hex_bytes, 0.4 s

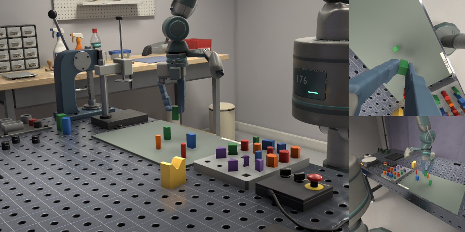R 3 308 1362, 1 100 -1, 98 -1 -19, 19. Base. Camera 425, -1 24 97, 100 4 0

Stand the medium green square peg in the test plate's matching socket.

513B878157E980E457FFF800800800
